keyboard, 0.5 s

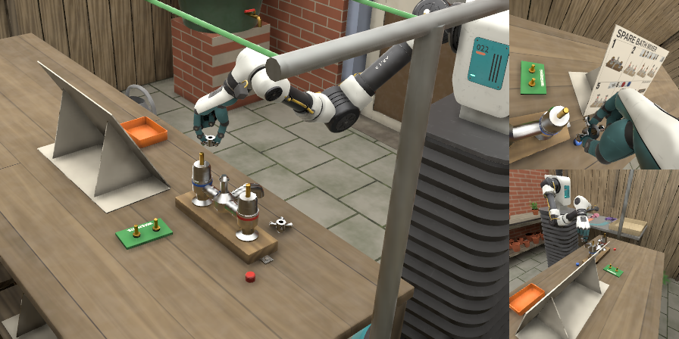R -93 765 1436, 0 100 0, -99 0 12, 9, tips 15 30 124, 16 63 125, 7 45 63, -10 43 56, -22 42 51. Base. Camera 949, 1 51 86, 100 -2 0

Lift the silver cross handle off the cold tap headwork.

> d33 f94 w41 x9 thumb 0 2 -1 index -1 -1 -1
